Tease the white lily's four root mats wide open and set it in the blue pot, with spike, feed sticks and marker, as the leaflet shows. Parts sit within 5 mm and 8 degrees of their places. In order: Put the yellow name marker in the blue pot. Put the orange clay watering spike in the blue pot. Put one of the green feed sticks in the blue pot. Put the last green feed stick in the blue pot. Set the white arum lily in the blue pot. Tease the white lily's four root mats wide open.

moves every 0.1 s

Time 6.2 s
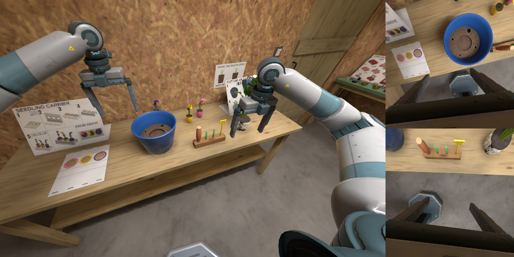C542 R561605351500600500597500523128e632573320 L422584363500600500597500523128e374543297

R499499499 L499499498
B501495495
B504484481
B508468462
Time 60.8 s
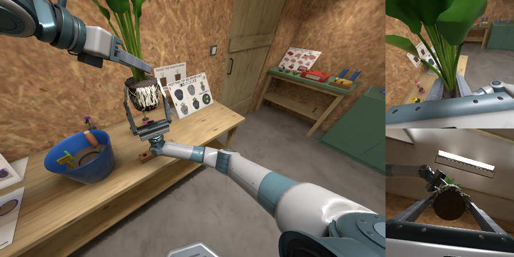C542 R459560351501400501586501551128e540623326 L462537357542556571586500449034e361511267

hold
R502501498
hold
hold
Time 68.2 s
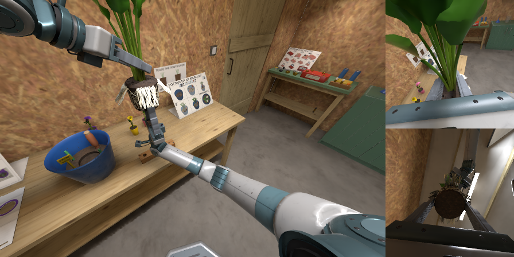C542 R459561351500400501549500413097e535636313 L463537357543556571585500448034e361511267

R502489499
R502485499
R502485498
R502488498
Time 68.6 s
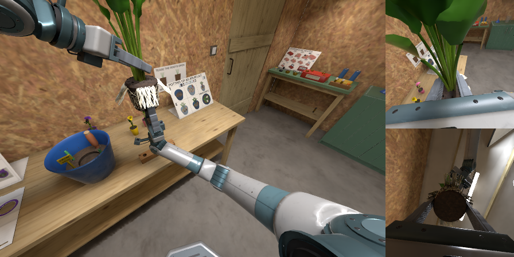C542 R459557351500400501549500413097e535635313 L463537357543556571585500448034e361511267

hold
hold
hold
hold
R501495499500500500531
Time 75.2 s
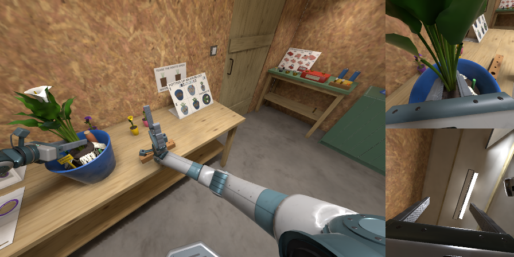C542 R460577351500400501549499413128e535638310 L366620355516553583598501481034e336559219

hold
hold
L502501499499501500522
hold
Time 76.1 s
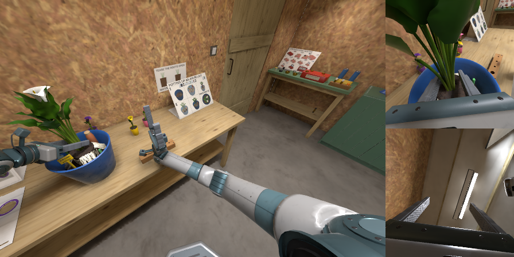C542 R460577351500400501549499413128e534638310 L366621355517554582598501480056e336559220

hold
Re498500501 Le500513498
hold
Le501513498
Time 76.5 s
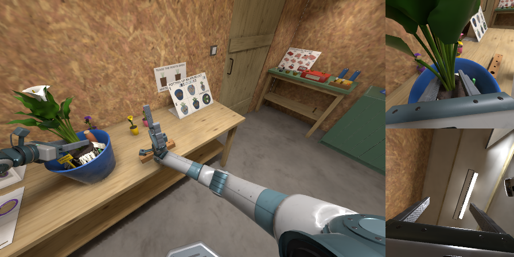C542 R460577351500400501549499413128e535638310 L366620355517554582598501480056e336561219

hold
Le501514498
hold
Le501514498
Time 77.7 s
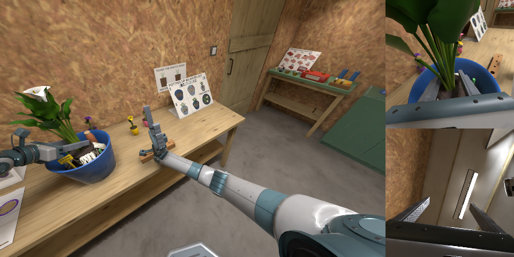C542 R460577351500400501549499413128e534638310 L366621355517554582598501480056e337573216

hold
Le503517500
Le504520500
Le504521499
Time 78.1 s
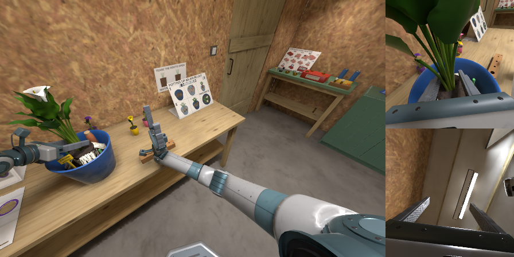C542 R460577351500400501549499413128e534638310 L366621355517554582598501480056e337578216

Le505522500
L501496497
L500488490
L498478482
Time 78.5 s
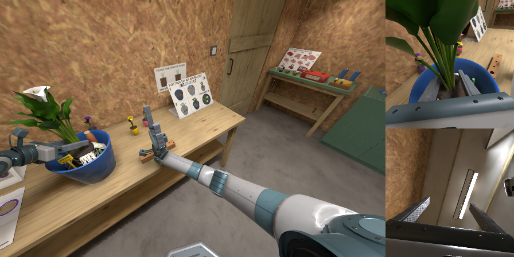C542 R460577351500400501549499413128e535638310 L366619353517554582598501480056e338582215

L496468474
L495462468
L495459465
L494461461
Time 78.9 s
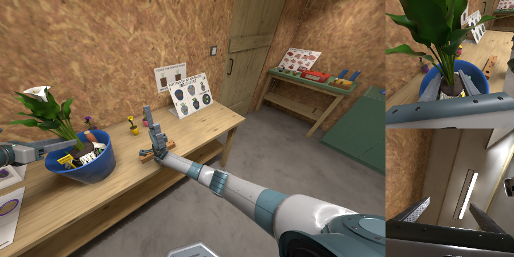C542 R460577351500400501549499413128e535638310 L364608344516554583598501480056e337569206

L494466457500500500500
L493472456e508427463
L493481464500499500500e510428473
L497489476e511430491
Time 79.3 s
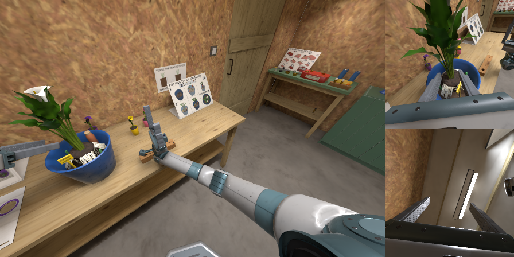C542 R460577351500400500549500413128e534638310 L361600332516554583598501481056e339547193

L500494486500500500500e511435505
L502497491e513435515
L503497493e514439520
Le510458517
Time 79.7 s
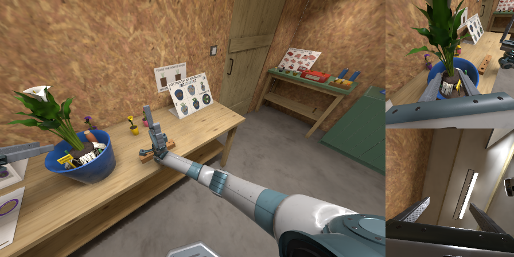C542 R460577351500400501549499413128e534638310 L360599328515554583598501481056e343525195

Le505479511
Le501493506
Le500498504
Le500499503
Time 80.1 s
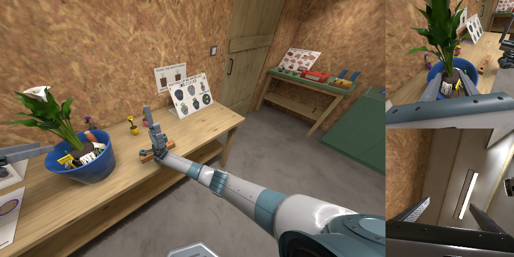C542 R460577351500400501549499413128e534638310 L360599328516554583598501481056e344520198

Le500500502
Le500499503
hold
hold
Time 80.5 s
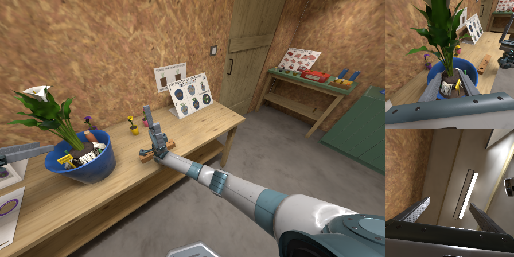C542 R460577351500400501549499413128e534638310 L360598328516554583598501481056e344519198

hold
hold
hold
hold
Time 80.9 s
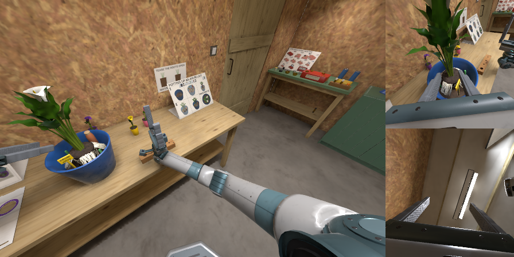C542 R460577351500400501549499413128e534638310 L360598328516554583598501481056e344519198

hold
hold
hold
hold
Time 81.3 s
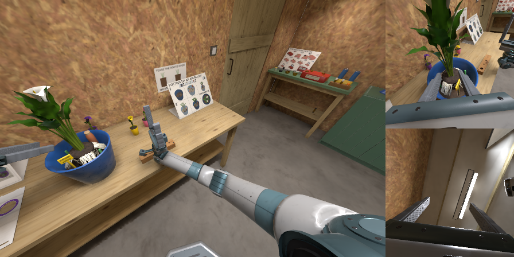C542 R460577351500400501549499413128e534638310 L360598328516554583598501481056e344519198

done
